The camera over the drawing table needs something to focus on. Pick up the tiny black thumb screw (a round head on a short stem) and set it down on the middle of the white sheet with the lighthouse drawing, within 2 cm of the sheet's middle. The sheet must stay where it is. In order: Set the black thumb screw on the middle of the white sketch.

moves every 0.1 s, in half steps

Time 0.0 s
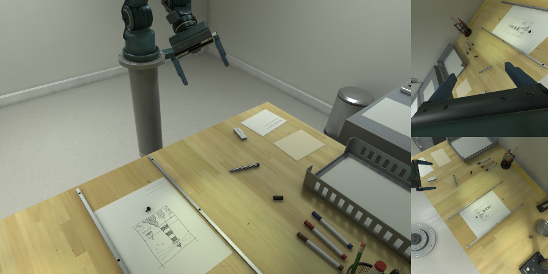C538 R503588429541562433410541483110

R500500500500500500460
R492508488502504501460
R483522467506510507460
R470540444509516510500
R462554428510522514460
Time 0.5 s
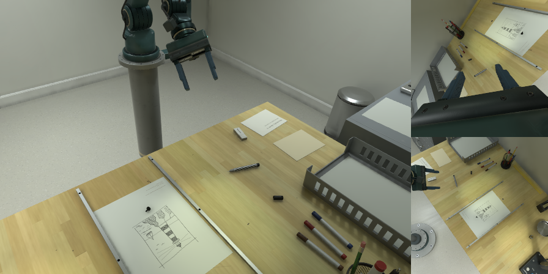C538 R499594421533566433408537492070

R455562419512524515460
R455562417515524517460
R454564415516524514481
R455566417516524514500
R456566421516522514500
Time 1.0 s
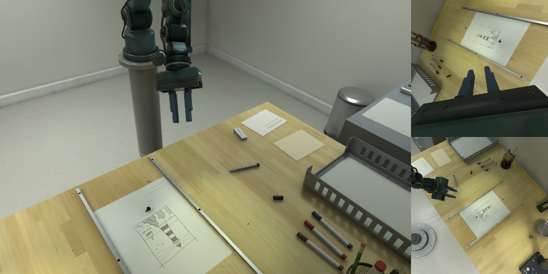C538 R488611400509578438404524516024

R456568421516520514500
R456570423516518514500
R459572424518518512500
R462574428518516512500
R462576430518516512500
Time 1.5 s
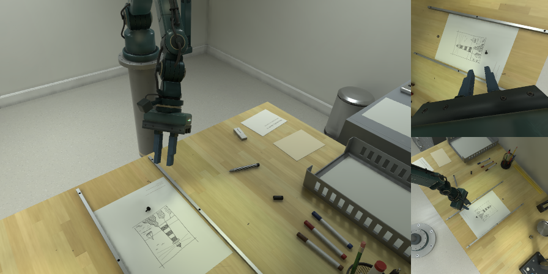C538 R477629380491587451406509533024

R468572442515514510500
R475564455513510509500
R481552468510506506500
R488536480505504505500
R495518491
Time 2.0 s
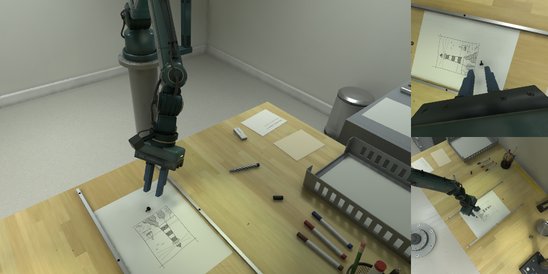C538 R472643371482590461409500541024

R499506498
R500502500500500500500
R500500500
hold
hold
R500500500
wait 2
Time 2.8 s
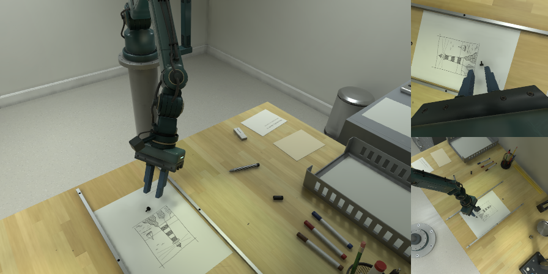C538 R472643371482590461409500541024

R492516494
R486532487
R485538483
R489532484
R492528488
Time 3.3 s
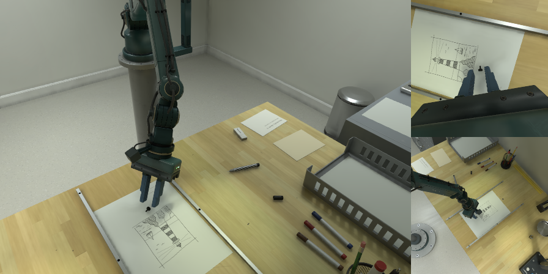C538 R469650368482590461409500541024

R495522491
R496516493
R496510495
hold
hold
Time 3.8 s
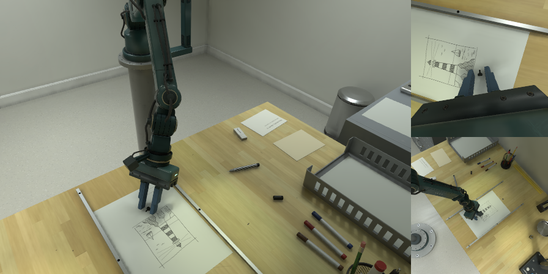C538 R468653366482590461409500541024

hold
R500500500500500500495
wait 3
R500500500500500500495
hold
R500500500500500500496
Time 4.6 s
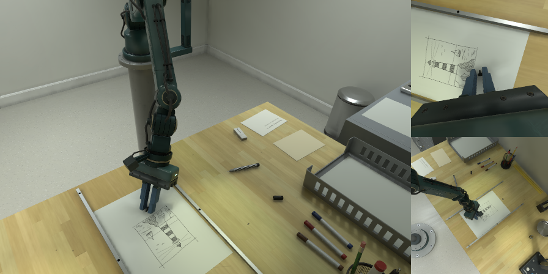C538 R468653366482590461409500541014

hold
R500500500500500500497
hold
R500494500
R500482500
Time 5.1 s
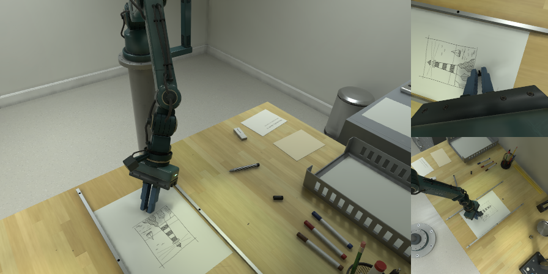C538 R468653366482590461409500541010

R503468495500500500497
R508454485
R510458483
hold
R501496498
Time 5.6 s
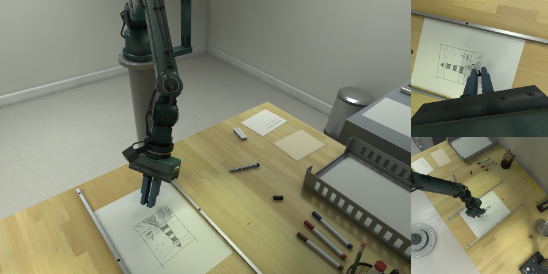C538 R470645364482590461409500541010

hold
hold
R512496482500498500500
R523492465500494500500
R529496455498492501500
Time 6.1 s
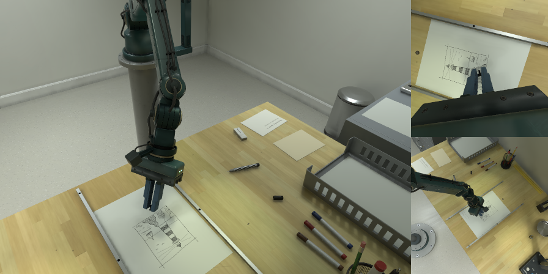C538 R473644359483590460408500538010

R528506457498492501500
R523518465498494501500
R517526472498496501500
R510530483498496501500
R506530492
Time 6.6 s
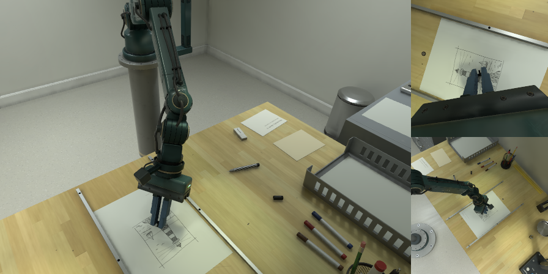C538 R477649352485590458406500534010

R503524497
R502520499
R499514498
R500510500
hold
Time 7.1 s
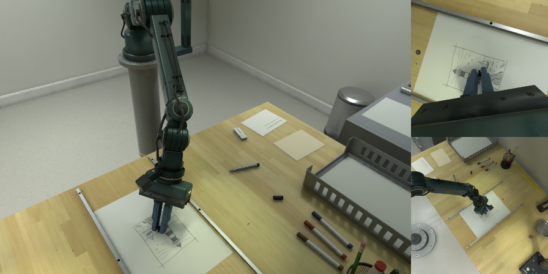C538 R478653352485589458406500534010

R500502500
hold
hold
hold
R500500500500500500516
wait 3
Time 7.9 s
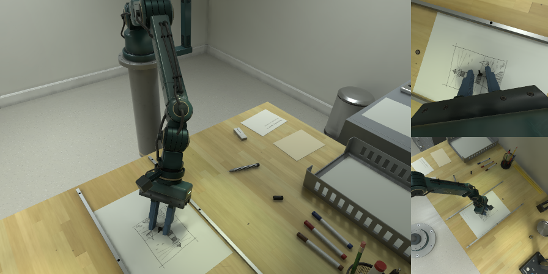C538 R478653352485589458406500534026

hold
hold
R501492504
R501476510
R504454522
R506436536
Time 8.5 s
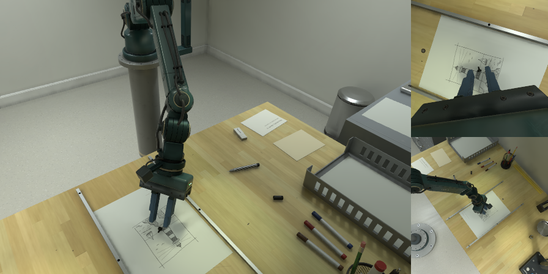C538 R478647355485589458406500534026

R509422549
R510414559
R511414563
R509420562
R508430554
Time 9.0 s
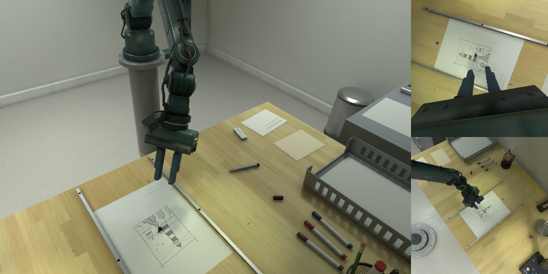C538 R480626370485589458406500534026

R507450540
R502472524
hold
hold
hold
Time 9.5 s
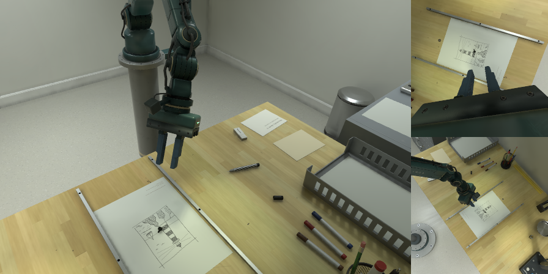C538 R481621374485589458406500534026

hold
hold
hold
hold
hold
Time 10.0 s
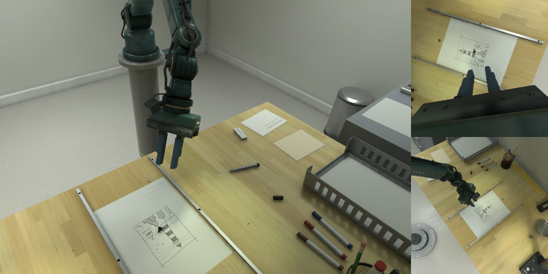C538 R481621374485589458406500534026

done
